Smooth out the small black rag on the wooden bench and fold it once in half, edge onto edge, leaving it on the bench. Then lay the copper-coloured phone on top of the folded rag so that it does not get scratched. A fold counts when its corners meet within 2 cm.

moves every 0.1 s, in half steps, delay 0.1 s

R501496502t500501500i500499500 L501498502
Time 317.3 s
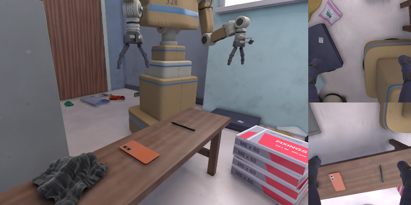C517 R476514447500600500585500553126t500426646i500574647e429420454 L632514518500600500415500447126t500575646i500426647e603475576

R499494489497504499500t500512500i500488500
R493488468493512499500
R488482444489522501500t500510499i500490499
R485476425487528500500t500507499i500490499
R483474417484530499500t500506500i500489500
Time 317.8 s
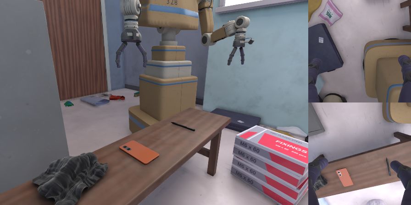C517 R474511436500600494591503542102t500440646i500559647e428418454 L632514518500600500415500447126t500575646i500426647e603475576

R482472411482534500500t500506500i500488500
R483472412483534502500t500506500i500488500
R484472410482534500500t500507500i500488500
R481472413482532500500t500508500i500488500
R481472409480532501500t500508500i500488500
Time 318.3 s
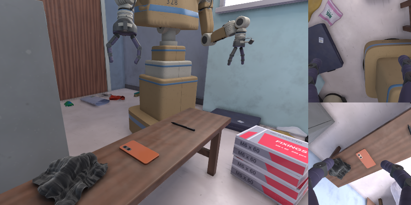C517 R470506415497598482599506515077t500449646i500542647e430417453 L632514518500600500415500447126t500575646i500426647e603475576

R483472412481532503500t500508500i500488500
R482472411480534501500t500508500i500488500
R484472410482534500500t500509500i500489500
R482472411482532500500t500512500i500495500
R484472410480534501500t500512500i500496500
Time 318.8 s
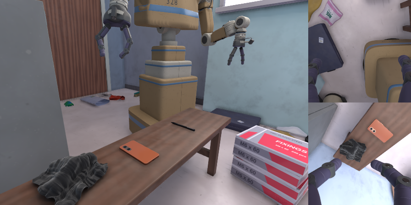C517 R465499391489595469599506485046t500463646i500525647e436417449 L632514518500600500415500447126t500575646i500426647e603475576

R484472410480534501500t500512500
R485472411482532500500t500502499i500492498
R485474416483530502500t500509497i500482494
R487476428485526501500t500504499i500495499
R489480443487522502500t500509499i500493498
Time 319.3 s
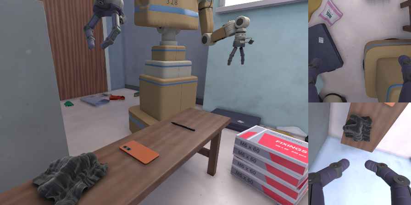C517 R461493368479590461590502457019t500477644i500513643e450416443 L632514518500600500415500447126t500575646i500426647e603475576

R493486468490512503500t500498502i500511503
R498490487
R500496500
Ri500504501
R502496504500500500500
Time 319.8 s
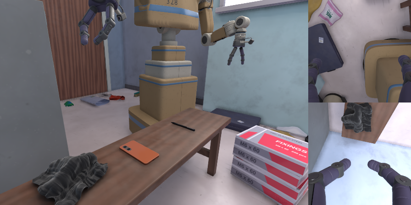C517 R459492361476587458587500450029t500477646i500522646e459416440 L632514518500600500415500447126t500575646i500426647e603475576

R502498504 L501500502
R500504504e508508498 L499506503e501508497
R500516504e504520498 L499516503e504518498
R500524504e499532498 L499526503e505528497
R500530504e498540496 L501532502e505536497
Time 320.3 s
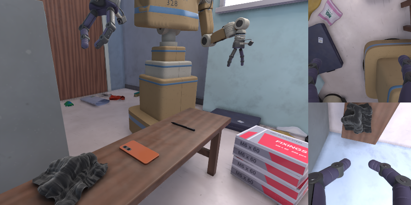C517 R459494361476588458587500450029t500477646i500523646e459418440 L632517518500600500415500447126t500575646i500426647e603477576

R500538504e496550497 L501540502e505544497
R502546504e498556496 L499548503e504548498
R499552503e501558497 L499554503e501546497
R499550503e501556497 L499552503e501544497
R500544504e498552496 L501546502e503544496
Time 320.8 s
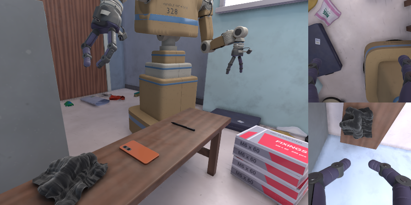C517 R459507361476588458587500450029t500477646i500523646e457430440 L632529519500600500415500447126t500575646i500426647e603487577

R500538504500500500500e498548496 L501540502500500500500e504544496
R500538504e500548496 L501540502e504544496
R500542504e498550496 L499544503e503546496
R500540504e498550496 L499542503e504546496
R501540502e498550496 L499542503e504546496
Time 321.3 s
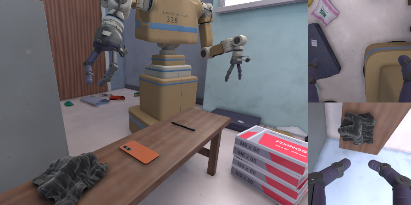C517 R459519362475588459587501450029t500477646i500523646e455443439 L632541519500600501415500447126t500575646i500426647e604499577

R501538502e498550496 L501540502e504546496
R499542503e498552496 L501544502e504546496
R500540504e498550496 L501542502e504544496
R500538504e500548496 L498540501e503544496
R499538503e500548496 L498542501e500544496
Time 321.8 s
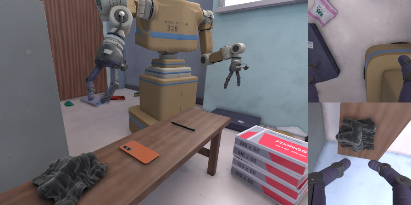C517 R459530362476588459587501450029t500477646i500523646e453455439 L632552519500600501415500447126t500575646i500426647e605511577

R499540503e500548496 L501542502e499546494
R501536502500500500500e499548494 L501538502e496546493
R502538504e499550494 L501540502e491548491
R500542504e499552494 L500544500501500502500e486550489
R499540503e498550496 L500542500e482546487
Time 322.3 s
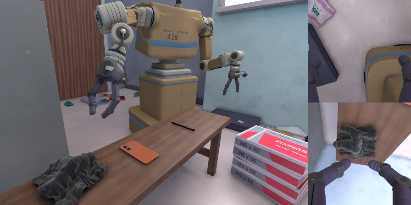C517 R459542362475588459587501450029t500477646i500523646e451468438 L632564519500600501415500447126t500575646i500426647e603523577

R501540502e500550496 L498544501500500500500e478546487
R501538502e500550496 L501540502e481546489
R501538502e499550494 L501540502e486546489
R499538503e497550495 L500540500e488546490
R501538502e497550495 L499544503e489544492
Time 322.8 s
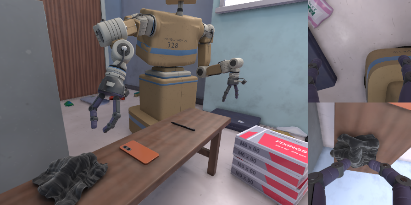C517 R459553362475588459587501450029t500477646i500523646e450480437 L632575519499600501415500447126t500575646i500426647e599535574

R501538502e500550496 L498548505e491544496
R501536502e500548496 L496550509503500501500e496544500
R501534502e497548495 L493554513504500504500e500544500
R500530500e497548495 L493550513504500504500e502546499
R500522500e497544495 L496538509504500503500e501542497
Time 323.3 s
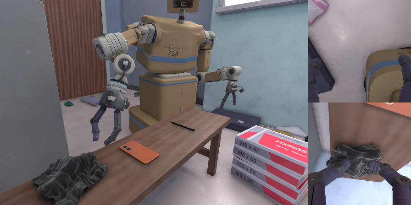C517 R459564362476588459587501450029t500477646i500523646e448495436 L630589521497600503415499447126t500575646i500426647e596548574

R501514502497500499500e498532496 L497526508503500501500e501530497
Re502518499 L498512505e501514497
R501496502 Le502504499
hold
hold
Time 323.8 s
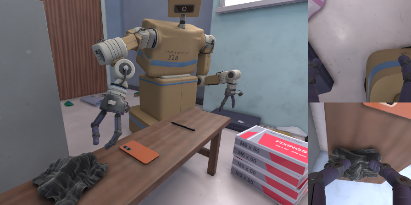C517 R460565361476587458587500450029t500477646i500523646e447499436 L630593522497600505415500447126t500575646i500426647e596552574

hold
R497502481500502500500
R494508461498506501500
R494516447499506503500
R492524448497504504500
R494530461
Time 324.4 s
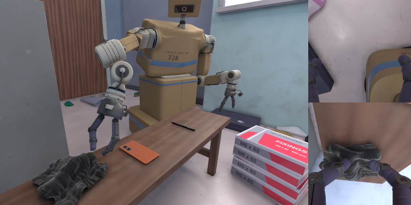C517 R459568355474587459585500448029t500477646i500523646e453499433 L630593522497600505415500447126t500575646i500426647e596553574

R494528479
R497516490498500501500
L500500500
hold
hold
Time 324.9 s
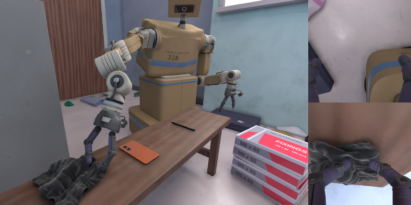C517 R458574348473587458585501447029t500477646i500523646e461500430 L630593522497600505415500447126t500575646i500426647e596553574

hold
hold
R500494504
R501494506
R501494506
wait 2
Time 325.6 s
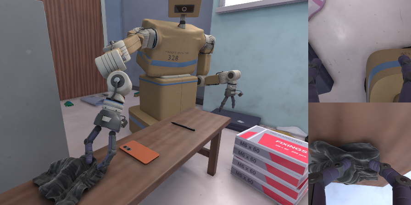C517 R458573349473587458585501447029t500477646i500523646e460500431 L630593522497600505415500447126t500575646i500426647e596553574

hold
R501500502
R503504501
R504508503499500498500
R502508504
R499508503
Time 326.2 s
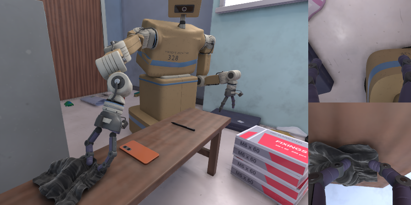C517 R458575349474587458585500447029t500477646i500523646e461501431 L630593522497600505415500447126t500575646i500426647e596553574

R499508503
R502508504
R502506504
R501508502
R499496503
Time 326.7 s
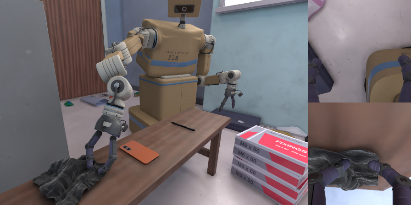C517 R458577349474587458585500447029t500477646i500523646e462502431 L630593522497600505415500447126t500575646i500426647e596552574

hold
hold
R502494504
hold
hold
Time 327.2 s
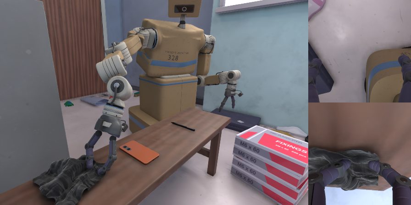C517 R458577349474587458585500447030t500476646i500523646e462502431 L630593522497600505415500447126t500575646i500426647e596553574

R499498503
hold
R502500504
hold
hold
Rt500505500i500495500
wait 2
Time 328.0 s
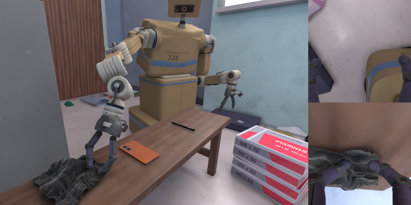C517 R458577349473587458585500447029t500477646i500522646e462502431 L630593522497600505415500447126t500575646i500426647e596553574

Rt500505500i500495500
Rt500505500i500495500
Rt500506500i500495500
Rt500506499i500495500
Rt500507499i500495500
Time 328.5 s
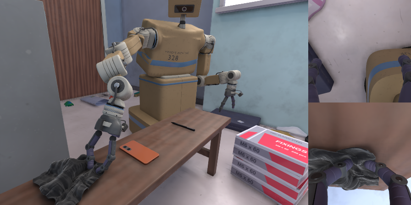C517 R458577349473587458585500447017t500481647i500515647e462502431 L630593522497600505415500447126t500575646i500426647e596553574

Ri500495500
Rt500505500i500495500
Rt500505500i500495500
Rt500505500i500494500
R499502503t500506500i500494500
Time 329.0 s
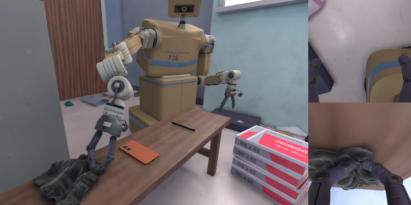C517 R458577349474587458585500447005t500488646i500509647e462502431 L630593522497600505415500447126t500575646i500426647e596553574

Rt500506500i500494500
Rt500502499i500497499
R500502504t500512495i500483492
Rt500521489i500470482
Rt500528484i500462474
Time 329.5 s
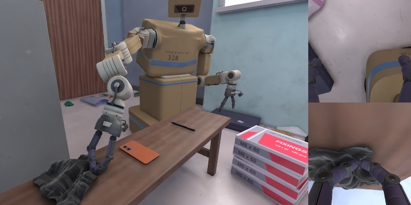C517 R458577349474587458585500447000t500490647i500507648e462502431 L630593522497600505415500447126t500575646i500426647e596553574

hold
R501500502
hold
hold
hold
R505476506
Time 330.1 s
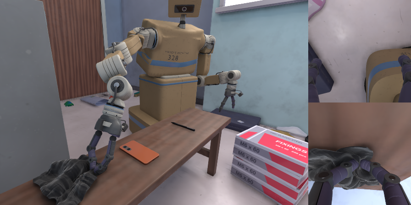C517 R458577348474587458585500447000t500491647i500507647e462502431 L630593522497600505415500447126t500575646i500426647e596553574

R514456511
R526444516502498499500t500524487i500465478
R535448521504498498500t500526485i500464476
R548458525507496496500t500524487i500467479
R558470527509494496500t500526485i500464476
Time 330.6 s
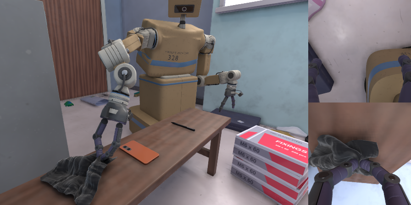C517 R464567352475588459585500448000t500491647i500507647e459499431 L630593522497600505415500447126t500575646i500426647e596553574

R562478530511494495500t500527485i500463475
R562482530511494495500
R563484531513492494500t500525487i500465478
R563488531513488494500t500523487i500467479
R563488531513486494500t500520490i500471484
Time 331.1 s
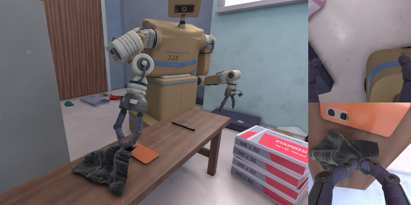C517 R479563359482592466589500453000t500491647i500507647e464497429 L630593522497600505415500447126t500575646i500426647e596553574

R563492533513484494500t500514493i500479489e531470487
R562494534515486495500i500479490e531454487
R556494537515486495500t500516493i500478489e530456488
R556496537515486495500t500518491i500474486e530468494
R559496538513484496500t500517492i500476487e531476496
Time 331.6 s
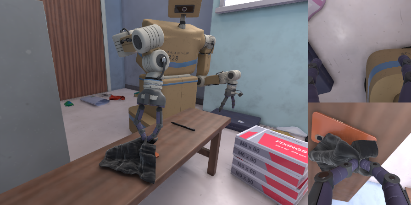C517 R495563367490596475594501466000t500491647i500507648e471490426 L630593522497600505415500447126t500575646i500426647e596553574

R557498539513484496500t500518491i500474486e530484498
R555500542513482496500t500514494i500479490e528486497
R555500544512480496500e526488498
R555500547510478497500e523486497
R553500547508478498500t500515493e521486498
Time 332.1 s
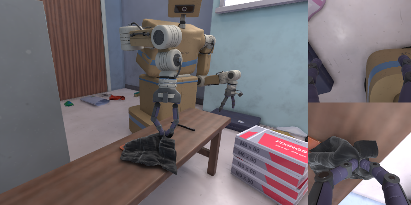C517 R510563377496599484598501481000t500490647i500507648e477485425 L630593522497600505415500447126t500575646i500426647e596552574

R547502550509478500500e520486499
R541504556511478499500e515486499
R534508559511476499500e507486501
R522510563508472498500t500516492i500478488e496486500
R508512565508470498500t500515493i500479489e487484500
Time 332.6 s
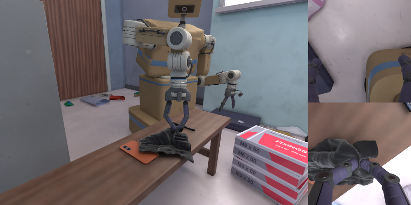C517 R521566393500600492600501504000t500490647i500507648e479480425 L630593522497600505415500447126t500575646i500426647e596553574

R495514567507470501500t500516492i500478488e480486501
R486516565507472501500t500518491i500474486e480486501
R478518564505472502500t500515493i500479489e472496503
R474516564504474500500t500517492i500476487e468504503
R473518563504474500500t500515493i500480489
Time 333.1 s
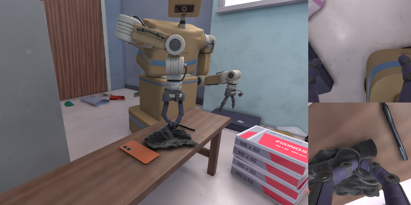C517 R518570408500600496596501527000t500490647i500507648e473477425 L630593522497600505415500447126t500575646i500426647e596552574

R476516559505474502500
R480514550505478502500
R484510539504482500500i500479490
R489504523
hold
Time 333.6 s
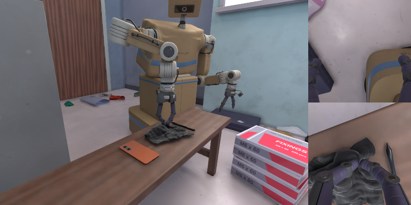C517 R513574420500600500589500545000t500490647i500507648e466480426 L630593522497600505415500447126t500575646i500426647e596553574

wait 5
R500496500
hold
hold
R500498500
Rt500514494i500480490
Rt500508495i500488493
Rt500495498i500504497
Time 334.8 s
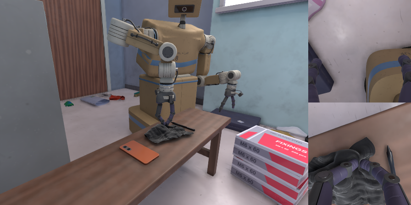C517 R513575420500600500589500545000t500490647i500507648e466480426 L630593522497600505415500447126t500575646i500426647e596553574

R501496502t500487499i500515499
Rt500486500i500517500
hold
Rt500497500
Ri500502500
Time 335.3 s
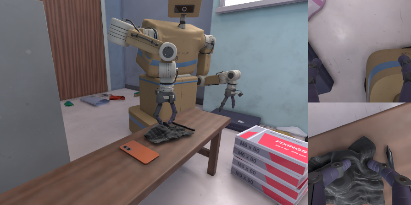C517 R513575420500600500589500545030t500476646i500523646e466480426 L630593522497600505415500447126t500575646i500426647e596553574

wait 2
R498494501
R498484501
R500470500
R499454498
R495442494499498503500e499460503
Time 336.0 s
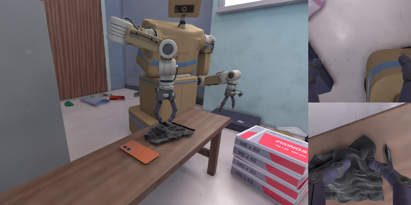C517 R513571420500600500589500545030t500476646i500523646e465479426 L630593522497600505415500447126t500575646i500426647e596553574

R480446479499492503500e492452506
R469456464500488500500
R468470462500488500500
R474478470500490500500
R486486485
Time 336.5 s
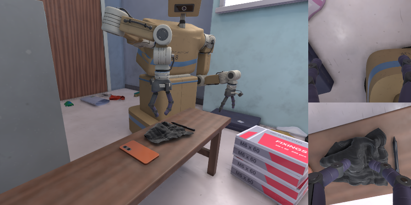C517 R507560413500600500586500552030t500476646i500523646e461470428 L630593522497600505415500447126t500575646i500426647e596552574

hold
hold
hold
R512502487498504501500t500487500i500512500
R524506472498506501500t500475500i500524500
R532508462500508500500t500466500i500534500
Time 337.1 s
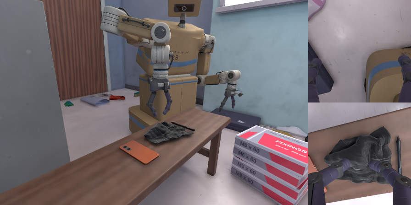C517 R507560410500600500586500551043t500469646i500529647e463470428 L630593522497600505415500447126t500575646i500426647e596552574

R532510462500510500500t500473500i500531500
R532514462498510501500t500484500
R530522465498510501500t500491499
R523532471t500495500
R517540476
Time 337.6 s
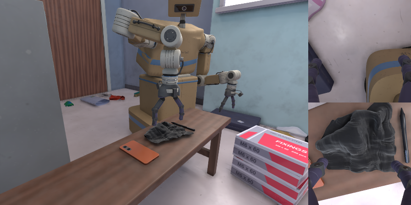C517 R514564401499600500589501545110t500436646i500563647e473473426 L630593522497600505415500447126t500575646i500426647e596552574

R510536484t500501500i500501500
R506528490t500501500
R503514496
hold
hold
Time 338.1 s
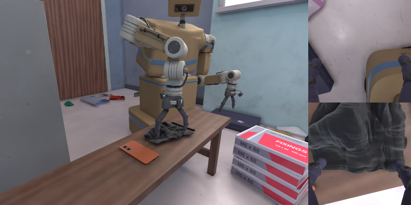C517 R517573397499600500590501544114t500435646i500565647e479478425 L630593522497600505415500447126t500575646i500426647e596552574

hold
R499498503
R498502501
R500506500
R500508500
R501508502
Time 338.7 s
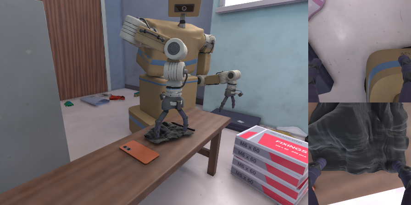C517 R517574396499600500590501544114t500434646i500565647e479479425 L630593522497600505415500447126t500575646i500426647e596552574

R498508501
R498508501
R499510503
R501510502
R501508502
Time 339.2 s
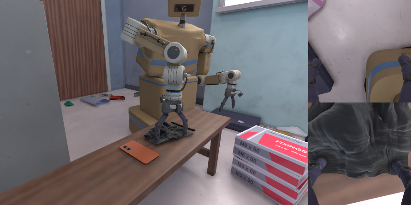C517 R517577396499600500590501544114t500434646i500565647e479481425 L630593522497600505415500447126t500575646i500426647e596552574

R499496503
hold
hold
Ri500499500
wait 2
R500498500
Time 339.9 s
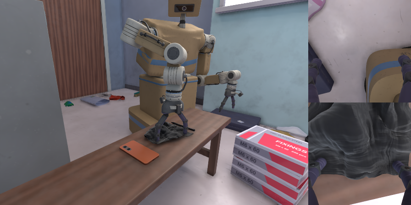C517 R517577396500600500590501544114t500434646i500565646e479481425 L630593522497600505415500447126t500575646i500426647e596552574

R500500500
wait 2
R502502495500496500500t500490499i500509500
R507504487498490501500t500488499i500511500
R513504482498486501500t500490499i500510500
R517504480501482502500t500495499i500505500
R519504475501480502500
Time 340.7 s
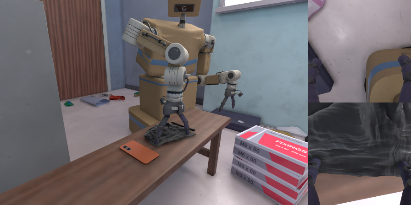C517 R518578394500600500587500549126t500424645i500576646e482481425 L630593522497600505415500447126t500575646i500426647e596552574

R521504474498480501500t500499500
R520504472498480501500t500501500i500499500
R520504472498480501500i500498500
R519504475498480501500t500501500i500497500
R518504478498480501500t500502501i500496501
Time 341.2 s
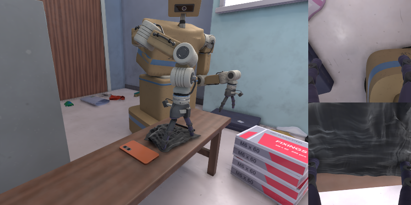C517 R523578387500600501577500563126t500423645i500578646e494483427 L630593522497600505415500447126t500575646i500426647e596552574

R514504479498484501500i500495501
R513498482498486501500t500503501i500494501
R509480491t500503501i500494502
R503458501499496498500t500503501i500494502
R489434514i500498502
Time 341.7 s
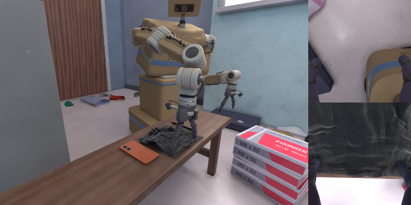C517 R527577382499600500569501573126t500425646i500574646e506487430 L630593522497600505415500447126t500575646i500426647e596552574

R474426529500500500500i500501500
R455440545
R441462561t500499500
R436476565i500501500
R442480563
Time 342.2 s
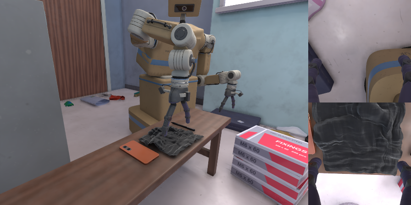C517 R518563391500600499568501573126t500426646i500573646e478472425 L630593522497600505415500447126t500575646i500426647e596552574

R452486551e435488508
R463490538
R479494524
hold
R499496503
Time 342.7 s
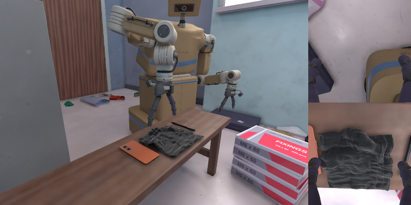C517 R508560400500600499569501573126t500425646i500574647e466470427 L630593522497600505415500447126t500575646i500426647e596551574

hold
R499500503t500506500i500494500
R493516504t500508501i500496501
R487534504t500511503i500483504
R481548503t500503499i500496499
